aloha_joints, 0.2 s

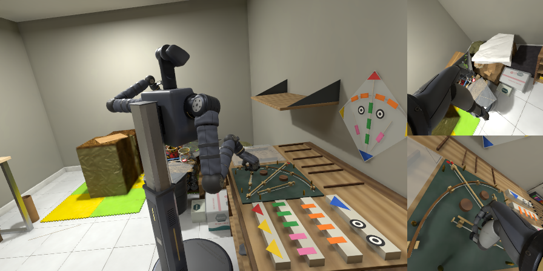R joints -21 17 -15 135 -27 -101 75, 319 -278 892, 3 2 -100, 49 -87 0, 0, tips 18 37 106, 19 52 108, 7 45 63, -10 42 56, -22 42 51. L joints 87 117 -57 124 94 -81 25, 319 499 1260, 0 0 -100, -97 -26 0, 96, tips 15 12 123, 21 -106 124, 4 -106 125, -13 -107 122, -28 -104 102. Torso joints 802. Base. Camera -547 -888 1427, 64 72 -27, 72 -68 -11
[1.527, 2.034, -0.986, 2.163, 1.637, -1.418, 0.435, 1.00, 0.015, 0.012, 0.123, 0.021, -0.106, 0.124, 0.004, -0.106, 0.125, -0.013, -0.107, 0.122, -0.028, -0.104, 0.102, -0.361, 0.300, -0.265, 2.360, -0.465, -1.770, 1.315, 0.00, 0.018, 0.037, 0.106, 0.019, 0.052, 0.108, 0.007, 0.045, 0.063, -0.010, 0.042, 0.056, -0.022, 0.042, 0.051, 0.802, 0.000, 0.000, 0.000]

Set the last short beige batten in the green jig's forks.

[1.527, 2.034, -0.985, 2.164, 1.637, -1.419, 0.436, 1.00, 0.015, 0.012, 0.123, 0.021, -0.106, 0.124, 0.004, -0.106, 0.125, -0.013, -0.107, 0.122, -0.028, -0.104, 0.102, -0.376, 0.299, -0.266, 2.342, -0.469, -1.739, 1.333, 0.00, 0.019, 0.044, 0.103, 0.020, 0.047, 0.105, 0.007, 0.045, 0.063, -0.010, 0.042, 0.057, -0.021, 0.042, 0.052, 0.802, 0.000, 0.000, 0.000]
